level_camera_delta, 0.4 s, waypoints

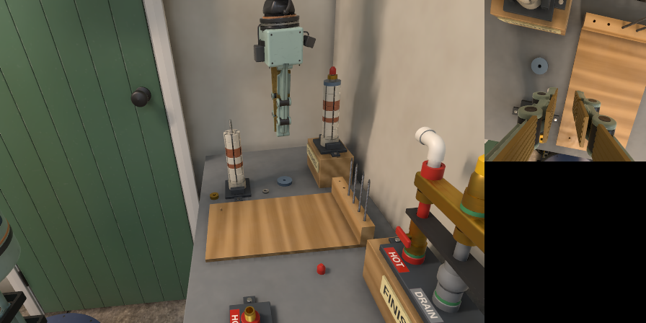R 78 303 773, -1 100 0, 11 0 -99, 26. Base. Camera 534, -4 46 89, 100 9 0

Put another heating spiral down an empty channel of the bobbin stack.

R627513421500556498500 B500500500
